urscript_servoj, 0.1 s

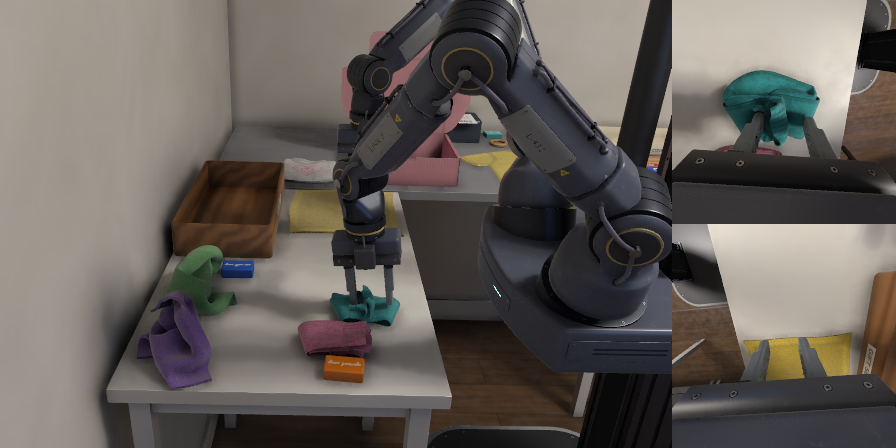R joints 11 21 18 115 -34 53 -61, 399 -211 910, 0 0 -100, 100 -1 0, 36. L joints -12 48 12 106 -36 48 -47, 395 58 808, -13 2 -99, -98 15 13, 51. Torso joints 481. Base. Camera 489 971 1371, -3 -91 -42, -100 2 3
servoj([0.1861, 0.3623, 0.3156, 2.0009, -0.5897, 0.9215, -1.0573]) # right
rq_move(171) # right
servoj([-0.2063, 0.8460, 0.2049, 1.8526, -0.6240, 0.8314, -0.8208]) # left
rq_move(137) # left
set_torso([0.481])
set_base([0.000, 0.000, 0.0000])

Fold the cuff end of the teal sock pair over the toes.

servoj([-0.2140, 0.8307, 0.2005, 1.8958, -0.6295, 0.8063, -0.7992]) # left
set_base([0.000, 0.000, -0.0003])
